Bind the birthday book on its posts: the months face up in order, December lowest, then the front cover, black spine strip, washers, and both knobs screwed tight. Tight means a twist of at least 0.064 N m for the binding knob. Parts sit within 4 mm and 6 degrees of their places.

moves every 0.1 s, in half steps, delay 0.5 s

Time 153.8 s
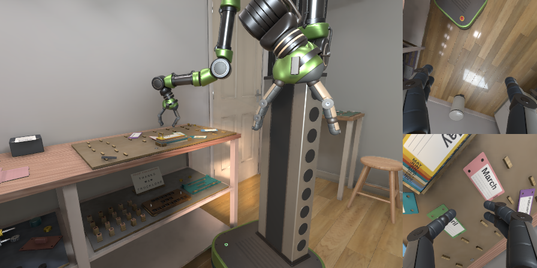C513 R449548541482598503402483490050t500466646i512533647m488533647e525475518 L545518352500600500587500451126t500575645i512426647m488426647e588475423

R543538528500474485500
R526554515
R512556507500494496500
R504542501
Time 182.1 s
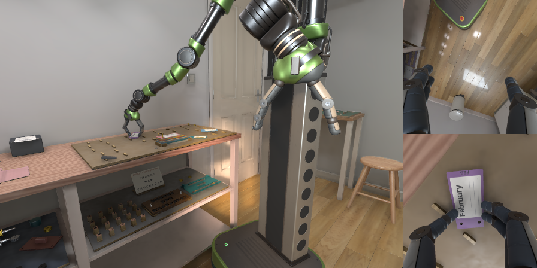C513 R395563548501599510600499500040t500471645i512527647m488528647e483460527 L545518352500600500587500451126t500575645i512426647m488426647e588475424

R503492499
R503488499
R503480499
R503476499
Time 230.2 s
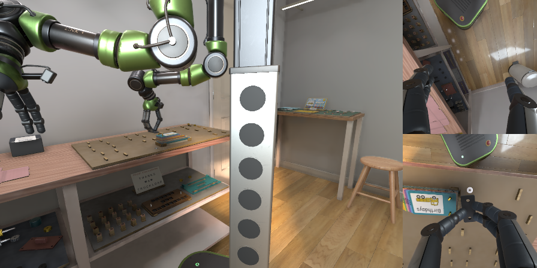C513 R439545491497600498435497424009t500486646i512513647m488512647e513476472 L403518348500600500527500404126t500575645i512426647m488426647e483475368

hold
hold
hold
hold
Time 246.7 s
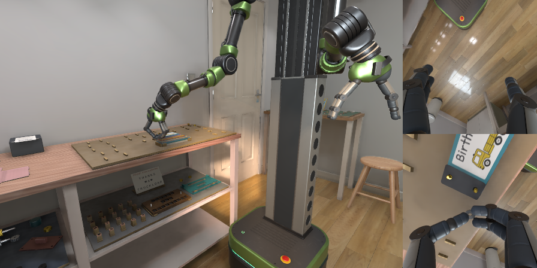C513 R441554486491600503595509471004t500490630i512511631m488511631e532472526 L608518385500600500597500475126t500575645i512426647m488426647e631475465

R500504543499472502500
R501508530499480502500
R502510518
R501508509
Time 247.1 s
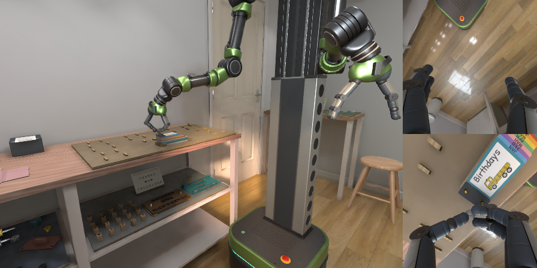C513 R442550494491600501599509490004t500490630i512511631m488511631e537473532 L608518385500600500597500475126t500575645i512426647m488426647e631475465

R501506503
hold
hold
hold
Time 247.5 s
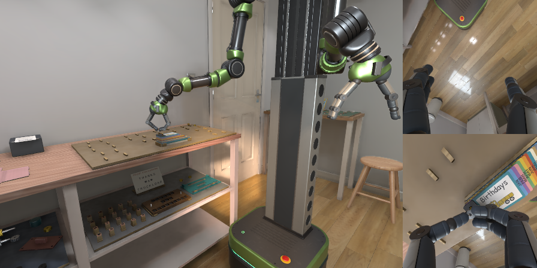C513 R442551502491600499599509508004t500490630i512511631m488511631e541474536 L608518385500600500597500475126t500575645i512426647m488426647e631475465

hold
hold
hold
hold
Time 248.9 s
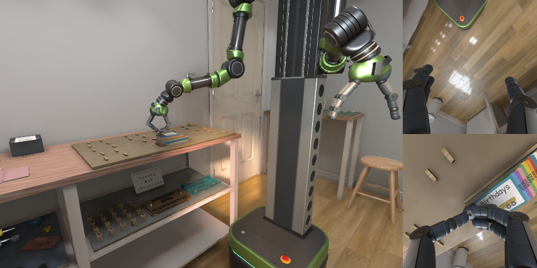C513 R442552502491600499599509509004t500490630i512511631m488511631e541474535 L608518385500600500597500475126t500575645i512426647m488426647e631475465

R502506501t500502499i500498499m500498499
Rt500501500i500499500m500499500
Rt500499500i500501500m500501500
Rt500498500i500503500m500503500
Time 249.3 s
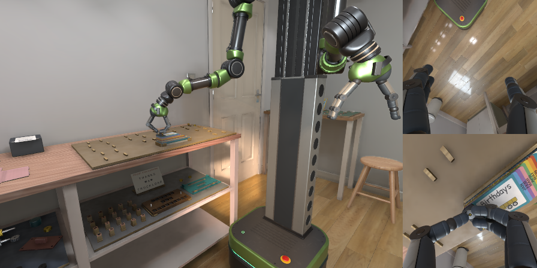C513 R442553502491600499599509509004t500490630i512511631m488511631e541474535 L608518385500600500597500475126t500575645i512426647m488426647e631475465

Rt500496500i500504500m500504500
Rt500493500i500505500m500505500
hold
hold
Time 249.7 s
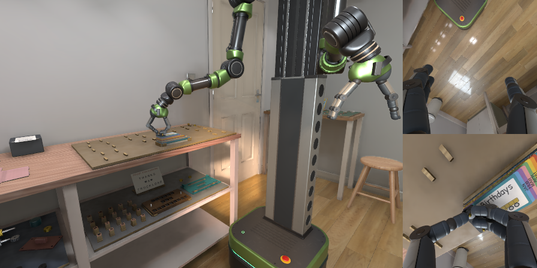C513 R442555502491600499599509509004t500490630i512511631m488511631e540474535 L608518385500600500597500475126t500575645i512426647m488426647e631475465

hold
hold
hold
hold
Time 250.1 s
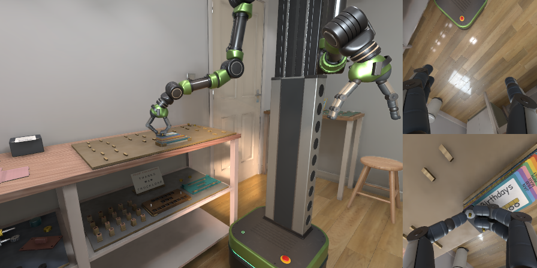C513 R442555502491600499599509509014t500484630i512515631m488515631e540474535 L608518385500600500597500475126t500575645i512426647m488426647e631475465

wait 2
R501480509t500502499i500499499m500499499
R502466522500504500500t500504498i500497499m500497499
R503466557500514500500t500501499i500499499m500499499
R504480594500522500500t500500501i500500501m500500501
R504492622501530498500t500499501i500501501
R505498633501532498500
R505498635500532500500
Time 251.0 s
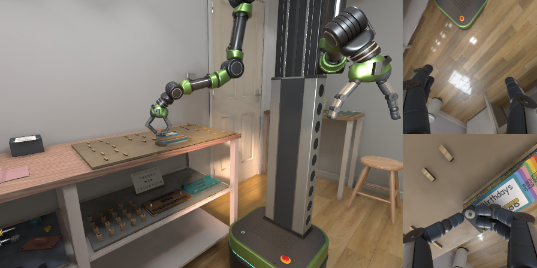C513 R442554502491600499599509509017t500482630i512516631m488516631e541474535 L608518385500600500597500475126t500575645i512426647m488426647e631475465

R505500635500532500500
R505498635502534501500
R505498635503534499500
R507498636503534499500
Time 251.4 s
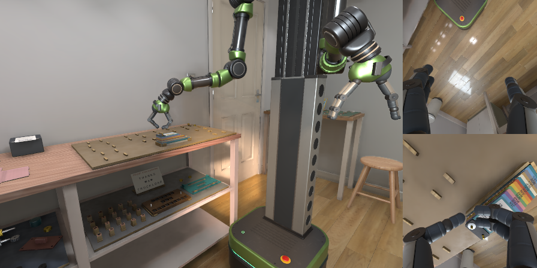C513 R442550518492600500600508496015t500484629i512515631m488515631e546475539 L608518385500600500597500475126t500575645i512426647m488426647e631475465

R504498637502532501500
R504498637502532501500
R504498637502532501500
R505498635502532501500
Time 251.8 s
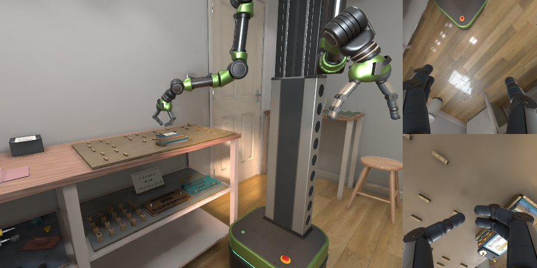C513 R443550542492600501597508476015t500484629i512515631m488516631e548475541 L608518385500600500597500475126t500575645i512426647m488426647e631475465

R505498635502532501500
R505500635502534501500
R505498635502534501500
R507498636502532501500
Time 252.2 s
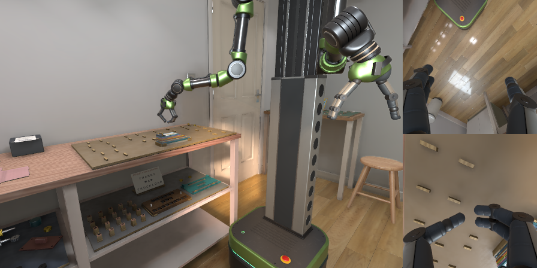C513 R444550563492600503591508460015t500484629i512515631m488516631e547475542 L608518385500600500597500475126t500575645i512426647m488426647e631475465

R505502633502532501500
R506518616502528501500
R505536590502522501500
R505550553502514501500
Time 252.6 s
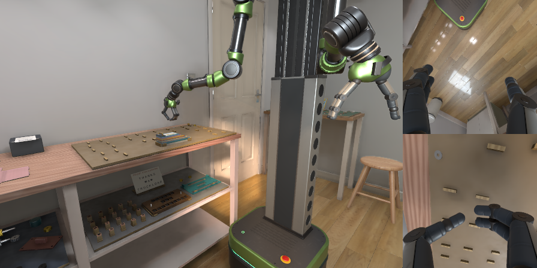C513 R445550589493600505580508441015t500484629i512515631m488516631e540474547 L607518385500600500597500475126t500575645i512426647m488426647e630475465

R503554525
R502540507502502501500
R502522501
R503508499
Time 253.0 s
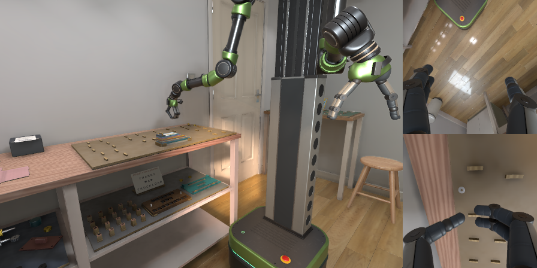C513 R445552611494600506568509427015t500484629i512515631m488516631e532472555 L607518385500600500597500475126t500575645i512426647m488426647e630475465

hold
hold
hold
hold
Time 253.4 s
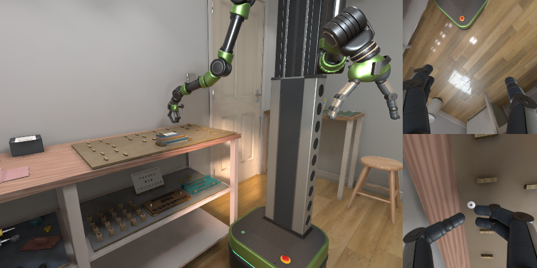C513 R446560616494600507565509424015t500484629i512515631m488516631e527470558 L607518385500600500597500475126t500575645i512426647m488426647e630475465

hold
hold
R503496499
hold
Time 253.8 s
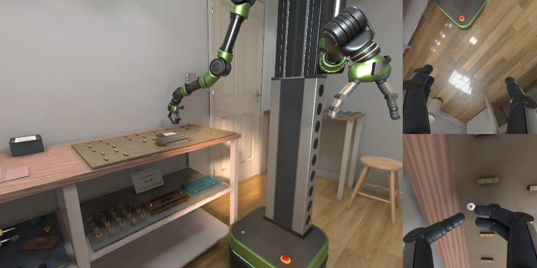C513 R446561616494600507565510424015t500484629i512515631m488516631e527470558 L607518385500600500597500475126t500575645i512426647m488426647e630475465

R503498499
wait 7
R504516500
R504534500
R504542500
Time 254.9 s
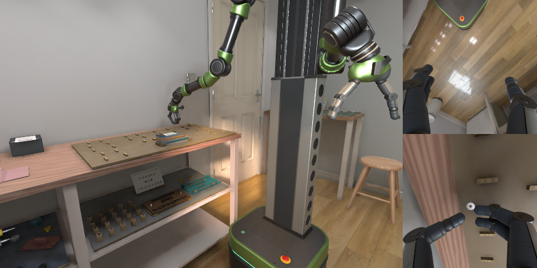C513 R446561616494600507565510424015t500484629i512515631m488516631e527470558 L607518385500600500597500475126t500575645i512426647m488426647e630475465

R502534501
R502522501
R502514501
hold
Rm500499500
hold
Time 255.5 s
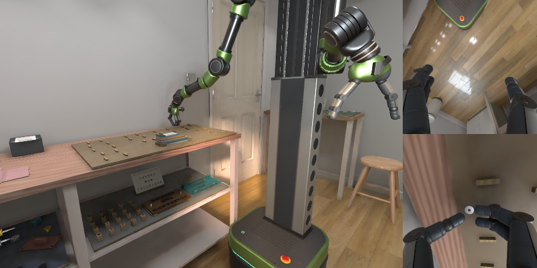C513 R446566616494600507565509424015t500484629i512515631m488516631e524468560 L607518385500600500597500475126t500575645i512426647m488426647e630475465

Rt500504500i500496500m500496500
R502502501t500505500i500495500m500495500
Rt500505500
Rt500505500i500495500m500495500
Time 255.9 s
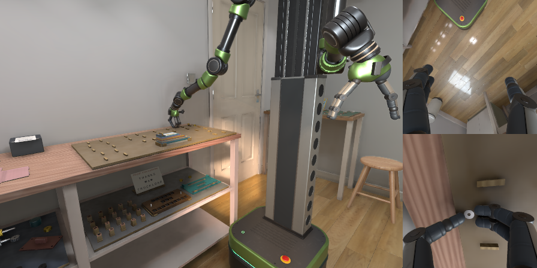C513 R446569616494600507565510424015t500484629i512515631m488516631e522468561 L608518385500600500597500475126t500575645i512426647m488426647e630475465

Rt500505500i500496500m500495500
Rt500501500i500495500
Rm500495500
Rt500500499i500494499m500494499
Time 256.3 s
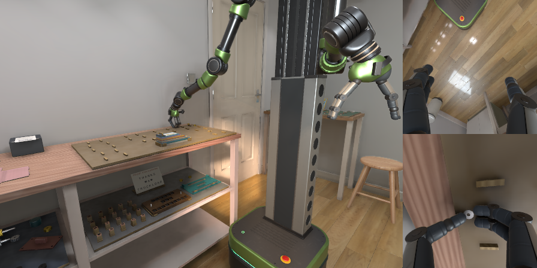C513 R446569616494600507565509424008t500487629i512512630m488512630e522468561 L608518385500600500597500475126t500575645i512426647m488426647e631475465

Rt500502499i500499499m500499499
Rt500505497i500498498m500498498
R501502503t500506497i500497498m500498498
R502498501m500497498
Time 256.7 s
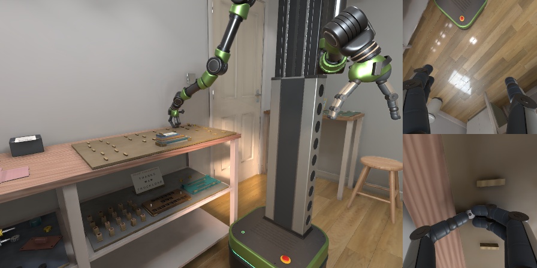C513 R446569616494600507565510424004t500489631i512510631m488510631e522468561 L608518385500600500597500475126t500575645i512426647m488426647e631475465

R502492501
R502484501
R502476501
R504474500
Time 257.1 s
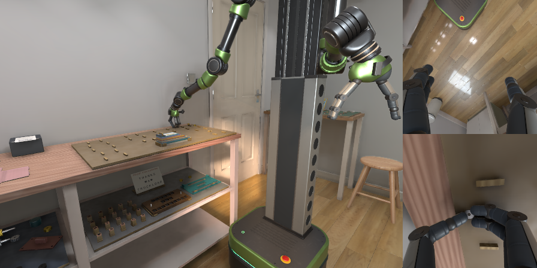C513 R446569616494600507565510424004t500488630i512510631m488510631e522468561 L608518385500600500597500475126t500575645i512426647m488426647e630475465

R504474500
R504482500
hold
hold
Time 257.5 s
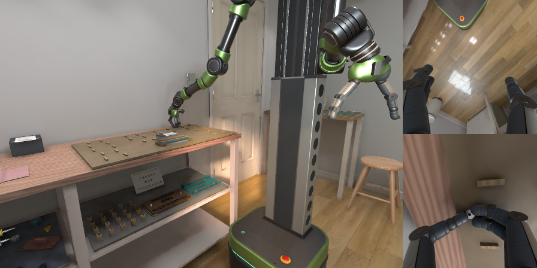C513 R446567616494600507565509424004t500488630i512510631m488510631e524468560 L607518385500600500597500475126t500575645i512426647m488426647e630475465

hold
R501474496500496500500
R503448488500490500500
R504426463500482500500
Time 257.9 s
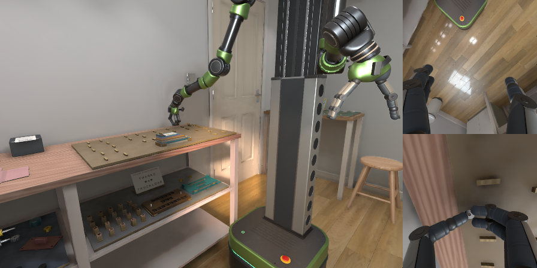C513 R446564616494600507565510424004t500488630i512510631m488510631e526469559 L607518385500600500597500475126t500575645i512426647m488426647e630475465

R507424432498476499500
R507442400499472497500
R507468378499470497500
R507488367498470499500
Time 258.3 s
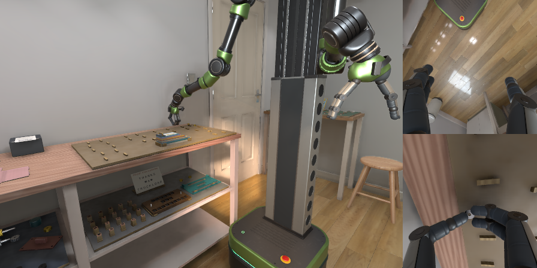C513 R446562616494600507565510425004t500488630i512510631m488510631e528470557 L607518386500600500597500475126t500575645i512426647m488426647e630475465

R506496365498470499500
R506500365498470499500
R507500363498470499500
R507500363497472501500
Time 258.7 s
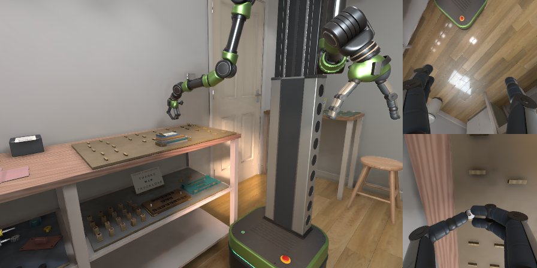C513 R446550603494600506575509435004t500488630i512510631m488510631e538474549 L608518385500600500597500475126t500575645i512426647m488426647e631475465

R507498363497472501500
R507498363497470501500
R507500363498470499500
R506500365498470499500
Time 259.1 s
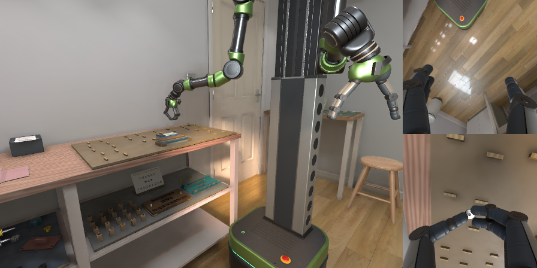C513 R447550580494600505586508450004t500488630i512510631m488510631e547475543 L607518385500600500597500475126t500575645i512426647m488426647e630475465

R504500364498470499500
R504500364497470501500
R507498363497470501500
R507498363497472501500
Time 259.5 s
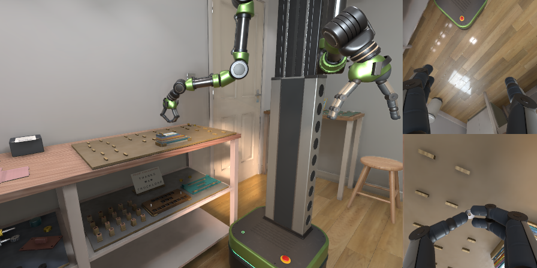C513 R447549555493600503594508466004t500488630i512510631m488510631e552476541 L608518385500600500597500475126t500575645i512426647m488426647e630475465

R506498365499472502500
R505500369497472501500
R506500376498472499500
R505504399498478499500
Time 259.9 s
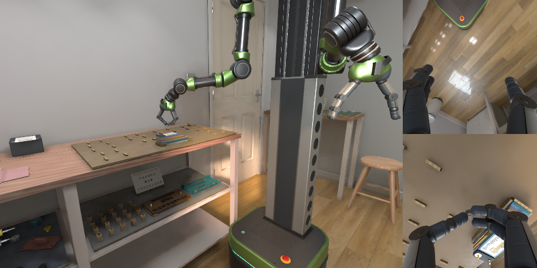C513 R447550531492600502598508483004t500488630i512510631m488510631e552476541 L607518385500600500597500475126t500575645i512426647m488426647e631475465

R505508427498484499500
R503510460
R502510484
R500506496499498502500
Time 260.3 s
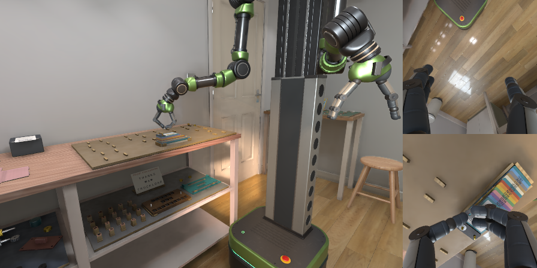C513 R448550511491600501600509498004t500488630i512510631m488510631e549475539 L608518385500600500597500475126t500575645i512426647m488426647e631475465

hold
hold
hold
hold
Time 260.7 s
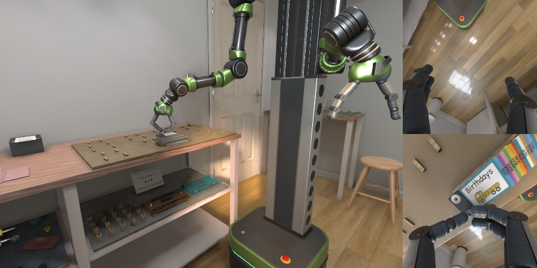C513 R448551496492600500599508509004t500488630i512510631m488510631e545475536 L608519385500600500597500475126t500575645i512426647m488426647e631475465

hold
R501498503
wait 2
R501500503
hold
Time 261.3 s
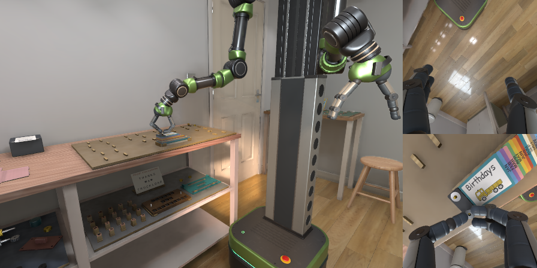C513 R448552495491600499599509509004t500488630i512510631m488510631e544475536 L608518385500600500597500475126t500575645i512426647m488426647e631475465

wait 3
R501498498
R501500496
R501502496
R501504498
R500504500
R501504503
R501506503
R501506503
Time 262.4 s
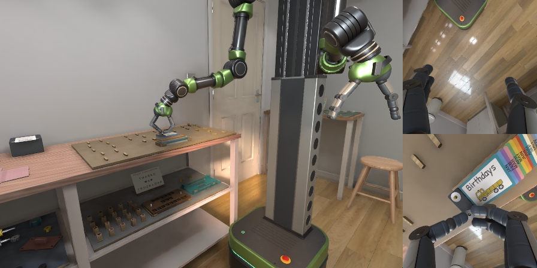C513 R448552495491600499599509510004t500488630i512510631m488510631e544475536 L608518385500600500597500475126t500575645i512426647m488426647e631475465

R502506501
R502506501
Rt500502498i500499499m500499499
Rt500498499i500503500m500503500
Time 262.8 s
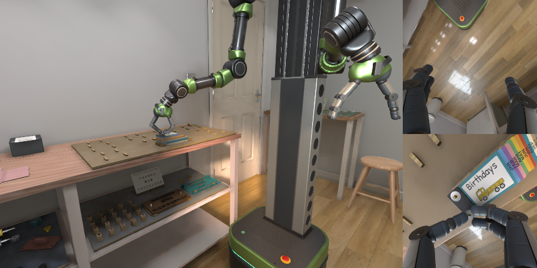C513 R448553495491600499599509510004t500488630i512510631m488510631e544475535 L608518385500600500597500475126t500575645i512426647m488426647e631475465

Rt500494499i500506499m500506500
Ri500507500m500507500
Ri500504500
Rm500502500
